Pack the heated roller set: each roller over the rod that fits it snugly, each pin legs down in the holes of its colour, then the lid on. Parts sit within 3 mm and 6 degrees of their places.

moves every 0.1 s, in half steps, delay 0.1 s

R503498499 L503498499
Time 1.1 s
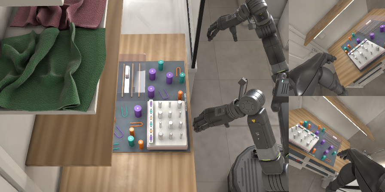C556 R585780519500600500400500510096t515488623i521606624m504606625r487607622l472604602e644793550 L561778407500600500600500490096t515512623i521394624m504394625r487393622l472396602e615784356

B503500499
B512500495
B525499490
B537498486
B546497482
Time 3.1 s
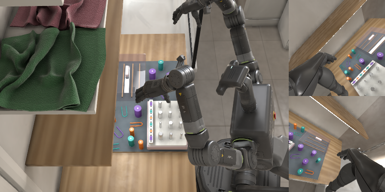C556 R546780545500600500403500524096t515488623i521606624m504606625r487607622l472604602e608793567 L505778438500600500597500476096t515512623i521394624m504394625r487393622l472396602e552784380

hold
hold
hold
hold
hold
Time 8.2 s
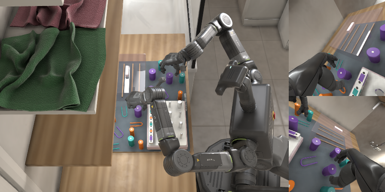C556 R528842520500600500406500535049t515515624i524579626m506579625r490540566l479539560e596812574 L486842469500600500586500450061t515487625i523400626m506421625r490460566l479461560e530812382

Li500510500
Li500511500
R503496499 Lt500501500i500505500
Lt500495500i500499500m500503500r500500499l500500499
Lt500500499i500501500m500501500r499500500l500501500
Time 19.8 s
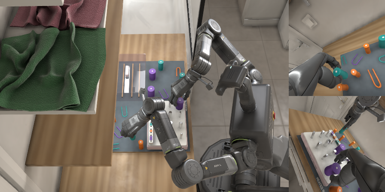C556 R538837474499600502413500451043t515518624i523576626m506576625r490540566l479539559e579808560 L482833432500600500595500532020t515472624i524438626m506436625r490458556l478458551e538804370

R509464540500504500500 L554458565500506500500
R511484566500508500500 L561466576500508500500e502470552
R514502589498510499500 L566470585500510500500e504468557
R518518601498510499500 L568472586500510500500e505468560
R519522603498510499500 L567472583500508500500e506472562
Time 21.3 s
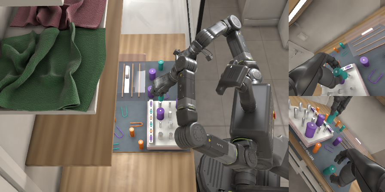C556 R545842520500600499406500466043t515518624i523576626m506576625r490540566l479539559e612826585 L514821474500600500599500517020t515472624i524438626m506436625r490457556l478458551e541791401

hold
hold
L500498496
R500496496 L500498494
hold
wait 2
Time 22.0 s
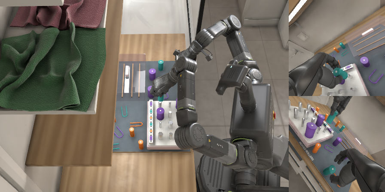C556 R544842520500600499406500467043t515518624i523576626m506576625r490540566l479539559e611826585 L514821474500600500599500517020t515472624i524438626m506436625r490457556l478458551e541791400

L501512498
R501500496 L500526500501500503500
R501514496 L498534499
R501530498502500501500 L501530498501500503500
R503538499 L501528496
R503534499t500503500i500497500m500497500 L503528497t500486496m500505499
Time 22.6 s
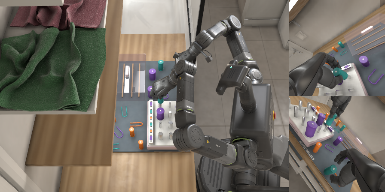C556 R544845520500600500406500467043t515518624i523576626m506576625r490540566l479539559e612827585 L514827474499600501599501517020t515472624i524438625m506436625r490457556l478458551e539793400

R501520498t500509500i500491500m500491500 L501538498
R501506496t500512500i500488500m500488500 L501548498
Rt500512500i500487500m500488500 L501546498m500507497e489516500
Rt500502499i500498499m500498499 L501534496t501490497i499506498m500505498e494510500
Rt500506498i500498499m500498498r500500499l500501499 L503516497t500497499i500502499m500502499
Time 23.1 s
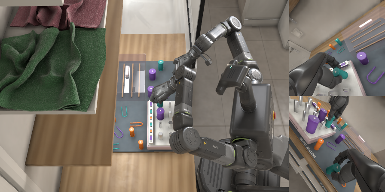C556 R544850520500600500406500467023t515527625i524565626m507565626r490540566l479539559e613830586 L514838474498600501599502517020t514472624i524438625m506435626r490457556l478458551e537797399

Rt501512496i499496498m499496497r500500497l500500498 Lt500501500i500499500m500499500
Rt501514496i499494498m499494498l501500497 Lt500501500i500499500m500498500
Ri499493498m500493498r500500497l501500497 Lt500502500i500498500m500498500
Rt501511497r500500497 Lt500502500i500498500m500498500
Rl500500498 Lt500505500i500493500m500495500r500501501l500501501
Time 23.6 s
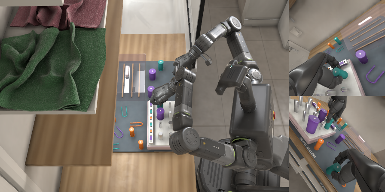C556 R544850520500600500406500467020t515529624i524565625m506565625r491540563l479539556e613830586 L514840474498600501599501517025t514474624i524436625m506433625r490457556l478458551e536797399

Rr500500497l500500498 L501498498i499493500r500501502
Li500494500r500502506l501502505
Rt501512497r500500497l500501498 Lt501501500r500501504l501501504
R501494498 Lr500502507l501501506
R501478498
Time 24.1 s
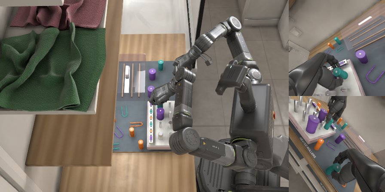C556 R544850520500600500406500467020t515529624i524565625m507565625r491540559l479540553e613830586 L514840474498600501599501517035t515478624i524428625m506428625r490459561l479460555e536797399

R501458498r499501499l500501499e494482493 L501494496r500501504l500501504
R501434496e485468488 L501476496l500500502
R502420494e483462487 L498458495r500500501l500500501
R501414485500498500500r500501499l500501499 L486452482500506500500
R499422474500496500500 L467460464500510500500
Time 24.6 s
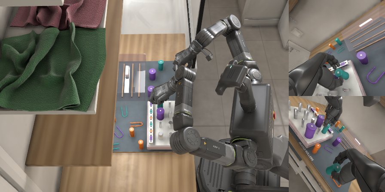C556 R544839520500600500406500466020t515529624i524565625m507564625r490541557l479541552e610824584 L514836474499600501599501517035t515478624i524428625m506428625r490460565l479461559e537796399

R496438454500492500500 L443478440500516500500
R494452436500488500500r500502499 L428494426500520500500
R493464416500484500500 L420504416500524500500
R492474403500480500500e442460457 L420508416500524500500e494542419
R493482393500478500500e440460450 L422508419500524500500e500538427
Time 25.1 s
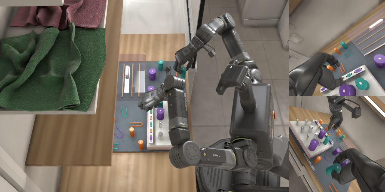C556 R543824505500600500410500457020t515529624i524565625m507564625r490543556l478542551e597812575 L497832458499600501600501500035t515478624i524428625m506428625r490460566l479461559e536803379

R493486388500478500500e436462442 L423510422498522499500e501538436
R493488388500478500500e436468437 L433518430500520500500e497540445
R492488390500478500500e437470434 L443528440500518500500e497540456
R492488390499478502500e439474430 L467536464e500530472
R492488390499478502500e443476425 L488536487e497522486
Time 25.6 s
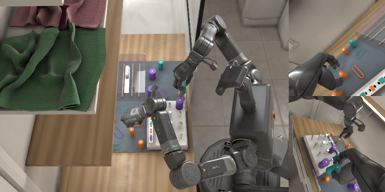C556 R541821478501600501419501441020t515529624i524565625m507564625r490543556l478542551e581803558 L480837440500600500598500482035t515478624i524428625m506428625r490460566l479461559e536812366

R492488392499478502500e445480419 L502524501
R493488393498478499500e450482417
R493492401498480499500e458488424
R496498415500482500500
R497508445499488502500
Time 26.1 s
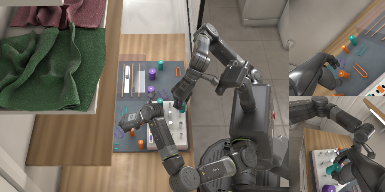C556 R538819453501600501431501428020t515529624i524565625m507564625r490543556l478542551e571799542 L479842440500600500598500482035t515478624i524428625m506428625r490460566l479461559e535814365

R500516472
R500512494497498501500
R503504499
hold
hold
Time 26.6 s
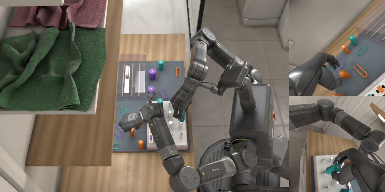C556 R538821445500600500435500424020t515529624i524565625m507564625r490543556l478542551e568800536 L479842440500600500598500482035t515478624i524428625m506428625r490460566l479461559e535813365

hold
hold
R503498503 L503498503
R504498506
hold
L503496503
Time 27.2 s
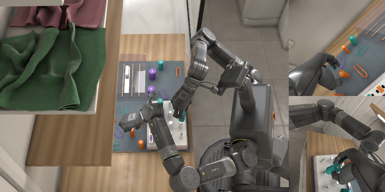C556 R538821445500600500435500424020t515529624i524565625m507564625r490543556l478542551e568800537 L479842440500600500598500482035t515478624i524428625m506428625r490460566l479461559e535813365

hold
hold
R502514501499500502500
R503528499
R501534498499500502500
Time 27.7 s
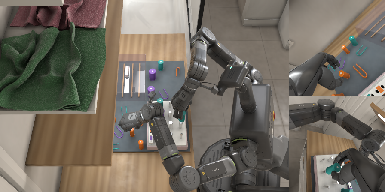C556 R538823445499600500435499424020t515529624i524565625m507564625r490543556l478542551e568800537 L479842440500600500598500482035t515478624i524428625m506428625r490460566l479461559e535813365

R501530498499500502500 L502500501
R502530501 L504514501
R504530501 L504530500500502500500
R503540503 L504538500
R502548501 L504534501t500498500i500503500m501503500
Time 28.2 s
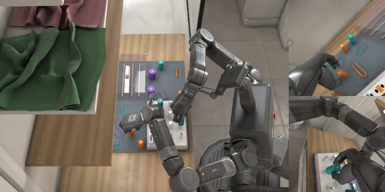C556 R538832445498600500435499424020t515529624i524565625m507564625r490543556l478542551e566804539 L480846440500600500598500481035t515478624i524428625m506428625r490460566l479461559e535815364

R502546501e496516511 L503520503t500493500i500509500m501509500
R504534501t500509498i499495499m500495498 Lt500489500i500512500m500512500
R504516501t500503500i500498500m500498500 Lt500490501i500512500m500512500
R504504501t500499500i500501500m500501500 Lt500491501i500506500m500506500
Rt500499500i500501500m500501500 Lt500500499i499501500m500502499
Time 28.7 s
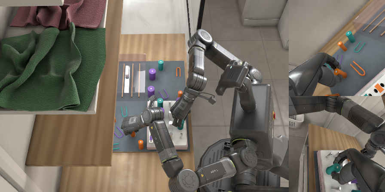C556 R538841445498600500435499424022t515528624i524565625m507565625r490543556l478542551e565807541 L480850440500600500598500481015t515470625i524440626m506439626r490460566l479461559e535817363

Rt500498500i500502500m500502500 Lt500494497i499502498m499503497r500500499l500500499
Rt500498500i500503500m500502500 Lt501489495i499505497m499506496r500500497l501500497
Rt500496500i500505500m500505500 Lt501487496i499505498m500507497
Rr500500501l500500501 Li499505499r500500497
Rr500498504l500498504 Lt500493498i499503499m500505498r500500497l500500498
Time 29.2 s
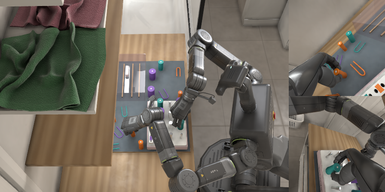C556 R538840445498600500435499424030t515524624i524570625m507569625r490543556l478542551e565807541 L480850440500600500598500481013t516468624i524441625m506440625r491460563l479461557e535817363

Rt500498500r500499503l500499503 Ll500500498
R502494501m500501500r500498506l501498505 L502494501m499506498r500500497l500500498
R502478501l500500503 L504480501t500492498r500500497l500499498
R502458505500502500500i500501500r500500504l500500503 L507462503
R506450524500512500500r500500502l500500502 L528446506i500502500r499499498l500499498
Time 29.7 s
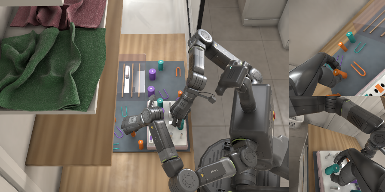C556 R538837445498600500435499424034t515522624i524571625m507572625r490541563l478540557e566806540 L480847440500600501598500481013t516469624i523442624m506440625r491460559l479460553e535816364

R506452547500524500500r500500502 L550438508e513466505
R508464576500540500500r500500502 L570436512
R509476595500550500500r500500502l501500501 L582438514t499492498r500499499l500499498
R509486606500556500500e560482561 L589442514
R508490608501556498500e564484558 L589444512498500499500t499491497m500506497r500499499
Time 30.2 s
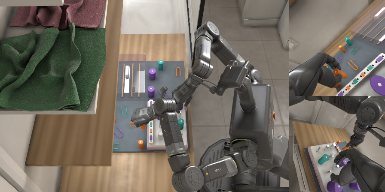C556 R539829464499600500413499451035t515522624i524572625m507572625r490541566l479540559e577800551 L496832443500600501598500481012t515468624i524442625m506440626r490459557l478459551e539807364

R508492608501558498500l500499501 L586446511t500489497i499503499m500507497r500499499
R509496602501554498500 L575452511t500488497i499504499m500508497r500498499
R506504592500550500500 L558462509
R506518579501542498500 L540474507m500509497
R505538553503528499500 L518488503t499490497i500503499m500508497
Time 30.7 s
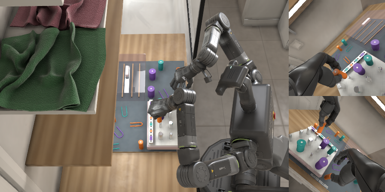C556 R540830488500600499400500494035t515522624i524572625m507572625r490541566l479539560e590800563 L513822445500600500598500481012t515468624i523442625m506440626r490457556l478458551e543800366

R504554529503516499500e509518521 Lt499492497i500502499m500507497
R502558511e501516513 Le504496500
R501546503500502500500 L503498499
R503524499 Li500501500
hold
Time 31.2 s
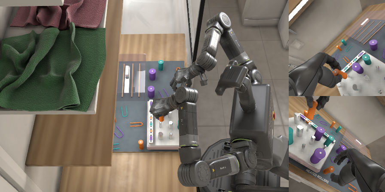C556 R540842492500600500400500501035t515522624i524572625m507572625r490541566l479539560e591804567 L514821445500600500598500481012t515469624i524442625m507440626r490457556l478458551e543799366

hold
hold
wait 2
R501498498 Lt500490498
L501498498i499502499
Lm499508496
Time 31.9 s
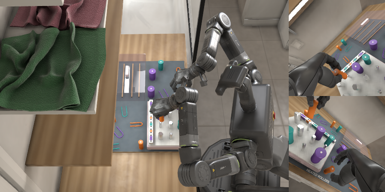C556 R540842492500600500400500501035t515522624i524572625m507572625r490541566l479539560e591804567 L514821445500600500598500481012t515468624i524442625m507440626r490457556l478458551e543799366

R503498499 Lt500489497
hold
R503498499
R503506499 L504504501499500504500
R501522498 L506516502499500508500
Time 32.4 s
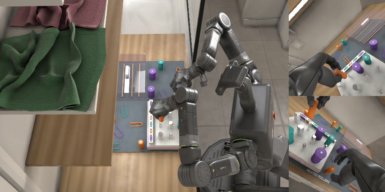C556 R540842492500600500400500501035t515522624i524572625m507572625r490541566l479539560e591804566 L513821445500600500598500481012t515468624i523442625m506440625r490457556l478458551e543799366

R501536498 L505526504498500510500
R501538498 L505532504498500510500
R503528499t500505500i500494500m500494500 L503530503
Rt500510500i500489500m500489500 L504528501499500504500
Rt500511500i500488500m500488500 L503534499
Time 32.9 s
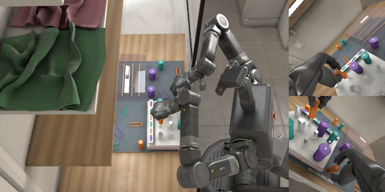C556 R540850492500600500400500501026t515526624i524567626m507567625r490541566l479539560e589807567 L514829446493600498598507481012t515468624i523442625m506440625r490457556l478458551e542802365

Rt500511500m500494500 L503546499
Rt500500501i500494500m500497500 L503550499
Rt500502499i499499499m499497498 L502542501
R502500501t501507497i499496498m499494497r500500498l500501498 L503526499t500494499i500501500m500504499e497508497
Rt502514495i499496498m499493497r500500497l501500497 Lt500501500i500501500m500501500e501500498
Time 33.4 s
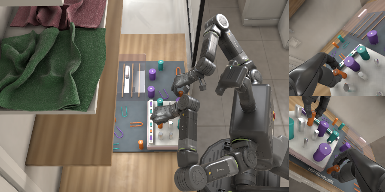C556 R540850492500600500400500501015t515530625i524560625m506561625r490541566l479539560e589807567 L514839446493600498598507481012t515468624i523442625m506440625r490457556l478458551e540806364

Ri499495498l501501497 Li500499500m500499500
Rt501514496i499494499m500493498r500500497l501501497 Lt500502500i500498500m500499500
Rt501513496i499494498r500500497 Lt500502500i500497500m500498499
Rl500500498 L502498501t500503500i500497500m500498499
Rr500500497l500500498 Lt500504500i500493500m500493499r500502504l500501503
